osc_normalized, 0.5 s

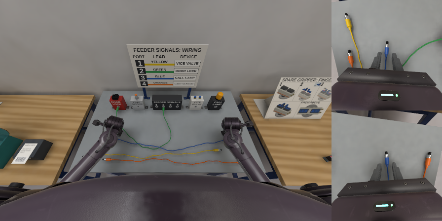R 399 -389 57, 10 -41 -91, -97 -23 0, 30. L 404 321 57, 10 41 -91, 97 -25 0, 30. Base. Head 0 55. Camera 126 0 724, 57 0 -82, 0 -100 0

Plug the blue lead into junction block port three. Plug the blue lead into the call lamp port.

[0.007, -0.053, -0.116, 0.000, 0.000, 0.000, 0.45, 0.014, 0.052, -0.117, 0.000, 0.000, 0.000, 0.45, 0.000, 0.000, 0.000, 0.000, 0.000]
